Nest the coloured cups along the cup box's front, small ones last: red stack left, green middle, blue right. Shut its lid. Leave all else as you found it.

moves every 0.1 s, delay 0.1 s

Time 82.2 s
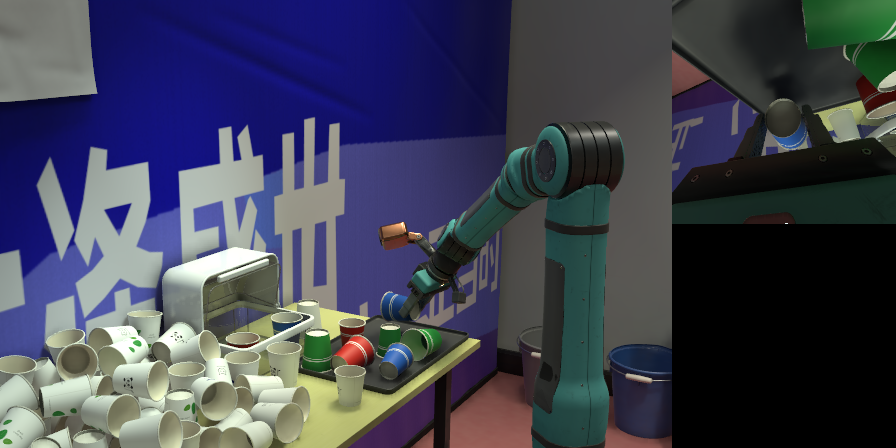C514 R540674751455580540434500425049

R490514507511497513500
R492516506509498510500
R495517503506500507500
R498514501
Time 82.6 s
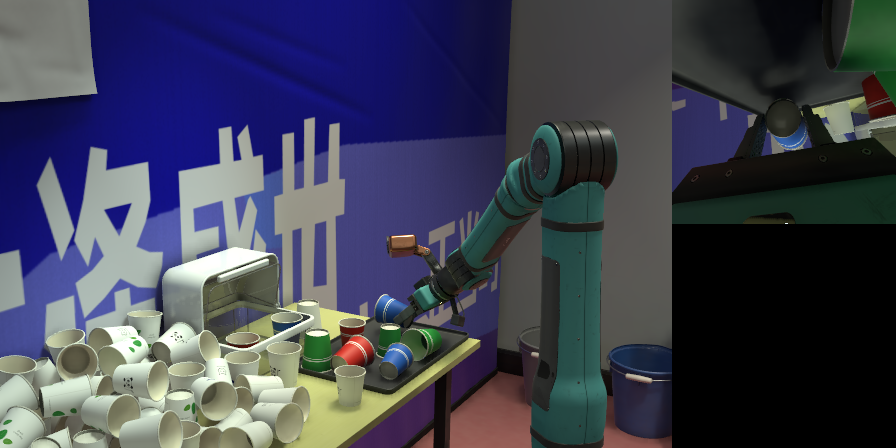C514 R537680753442566547437500422049

R499510499
hold
R500500499
hold
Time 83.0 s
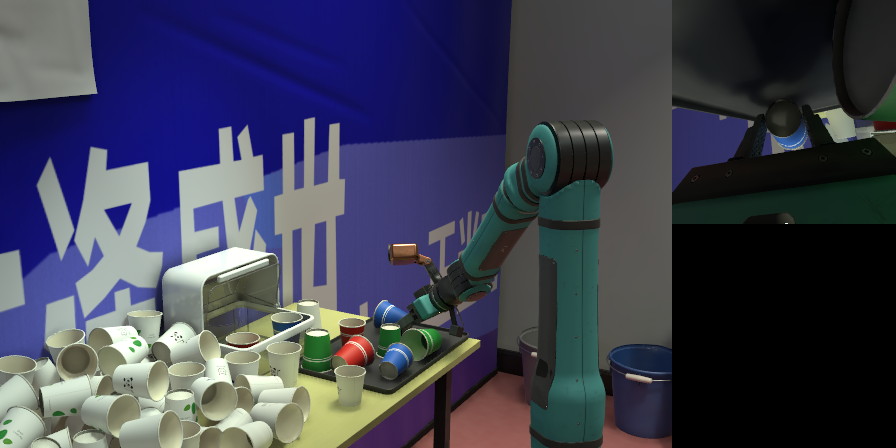C514 R536683753441564549436500423049

hold
R500498499500500500518
hold
hold
hold
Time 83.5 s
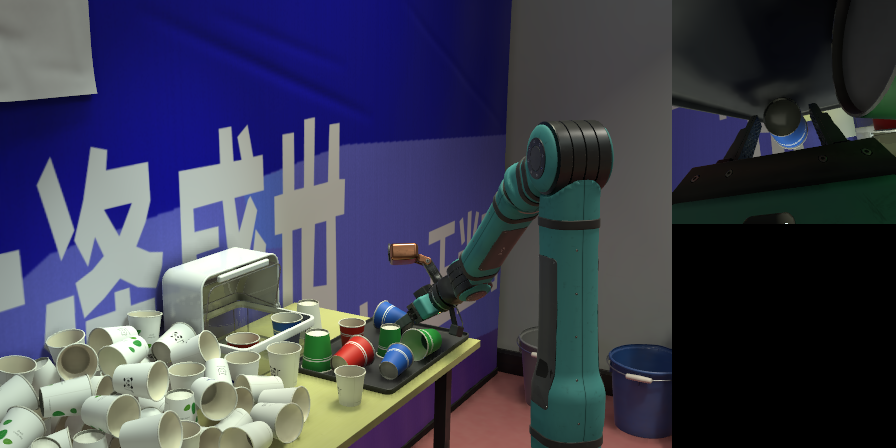C514 R536683753441564549436500423067

R501497499
R501489499
R500479499499499499500
R499467499496499496500
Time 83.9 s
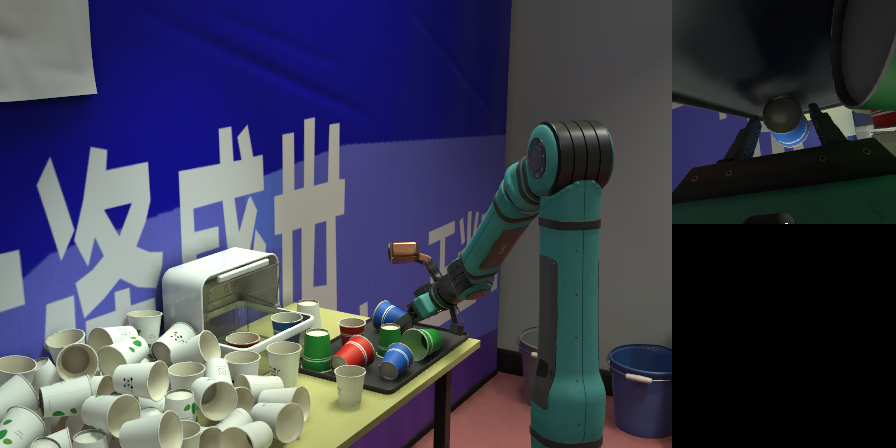C514 R536681753441564549437500423067

R499461500493499492500
R499463501490500487500
R499470502488500485500
R497476503486500482500
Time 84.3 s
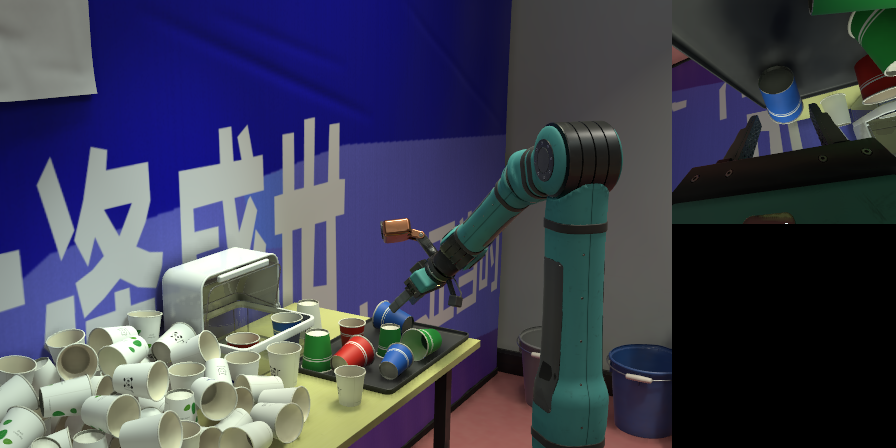C514 R536669754447574542437500422067

R496478504483500479500
R494479505480500475500
R492481508476501470500
R488484510474501466500
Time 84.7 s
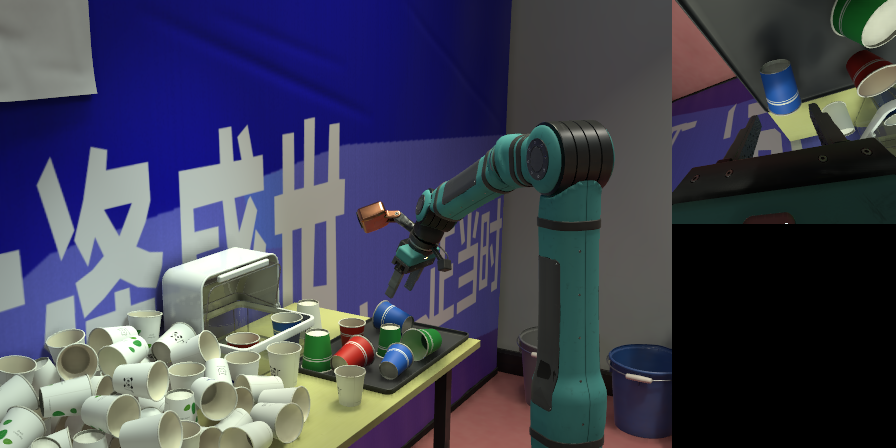C514 R534662755469592524438499422067

R484488513472501464500
R481492515471500464500
R482499514472500467500
R484505512476500471500
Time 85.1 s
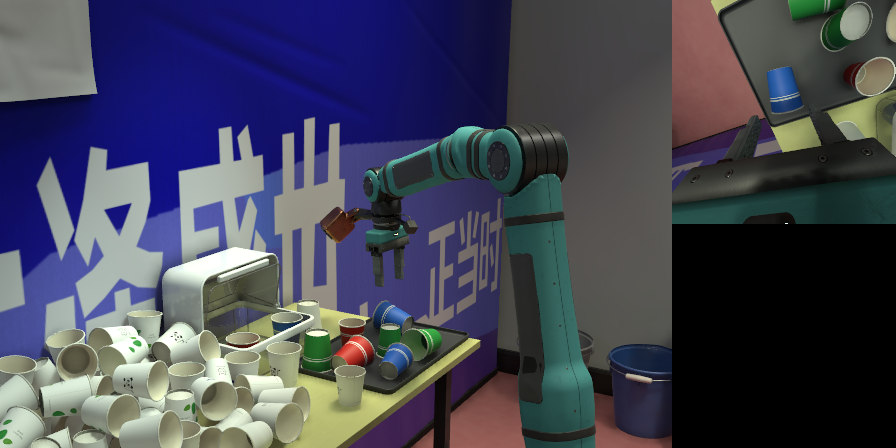C514 R528658760511599492437501423067

R489511506483500480500
R494514502490500489500
R499510499
R501505499
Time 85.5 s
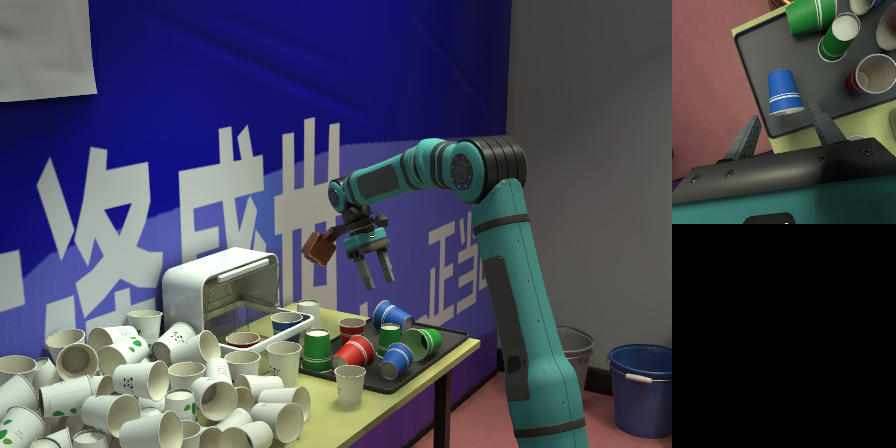C514 R524662763533590473437500423067

R501500499500500500500
hold
R500499499
hold
R500499499
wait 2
R500506499500500500518
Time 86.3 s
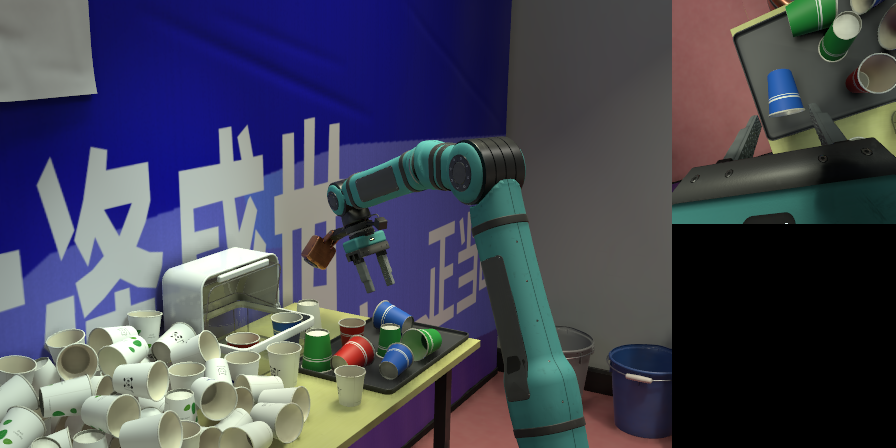C514 R524663763534590473437500423067

R501515499
R501528499
R501535499
R500535500
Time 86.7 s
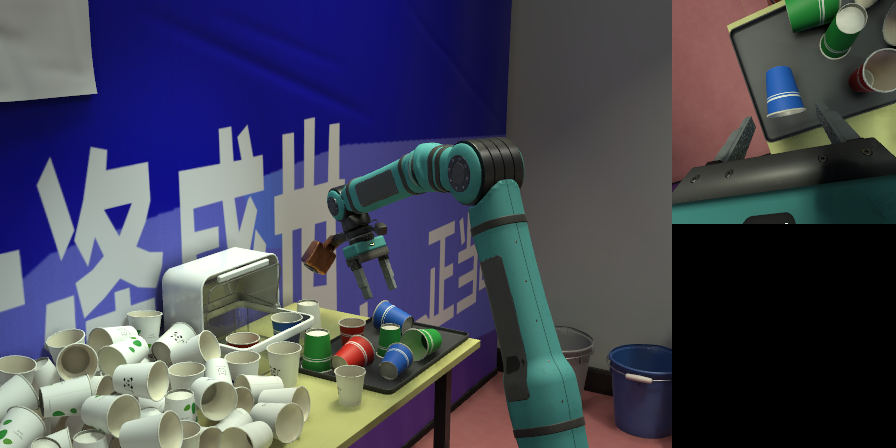C514 R524668763534590473437500423085

R500530499
R500520499
R501512499
R501506499
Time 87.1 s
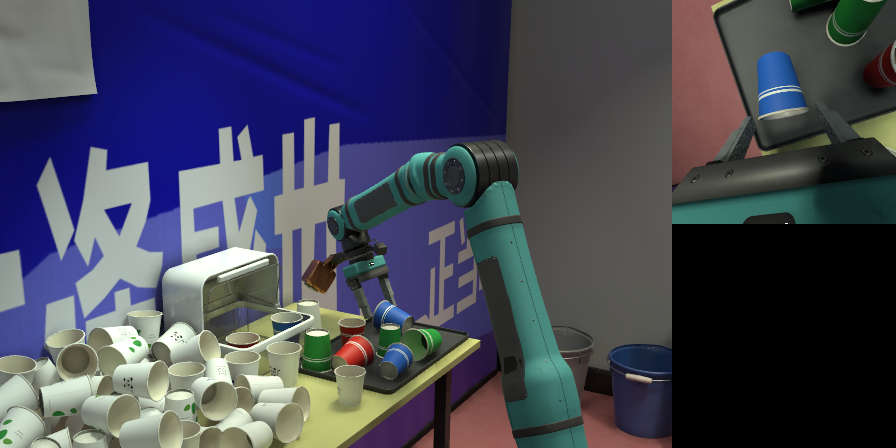C514 R524679763534590472437500423085

hold
hold
hold
hold
R500498499500500500478
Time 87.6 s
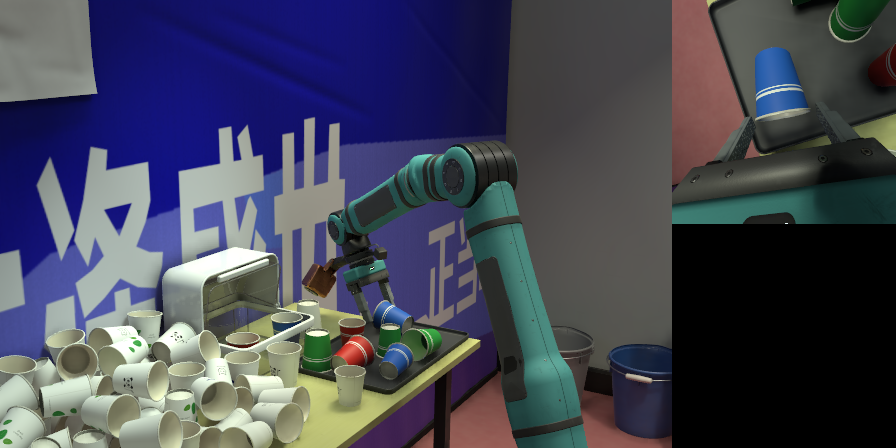C514 R525681763534590473437500423085

hold
hold
hold
hold
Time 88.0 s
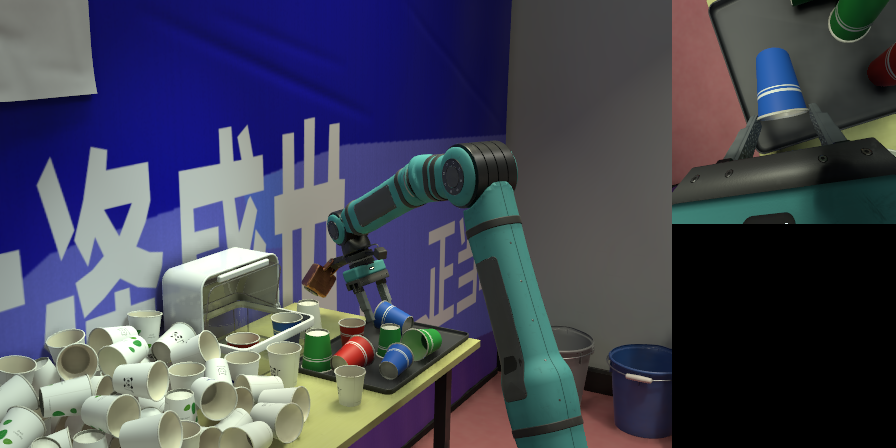C514 R524681763534590472437500423066

hold
hold
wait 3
R500491499
R499481498501500501500
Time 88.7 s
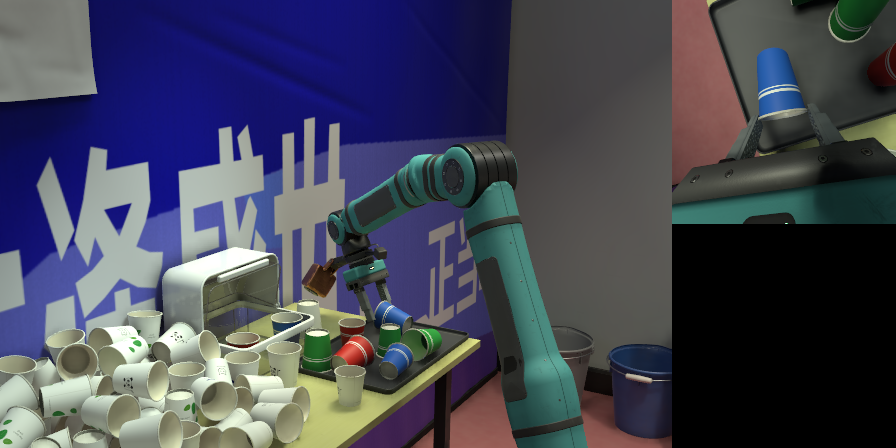C514 R524681763534590472437500423064

R493465495505498506500
R487454490510496513500
R478449484516494521500
R473452478520492527500
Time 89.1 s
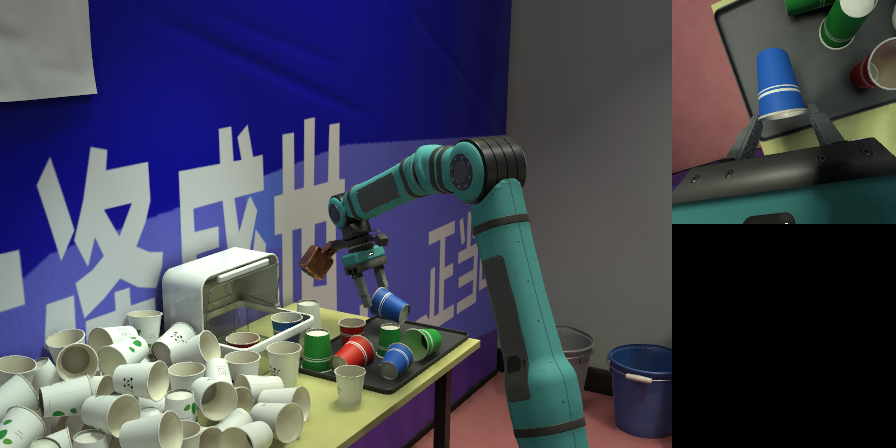C514 R521670762526594480439500421064

R469458473522491531500
R469462469522490533500
R469465467521490534500
R468468465520490535500
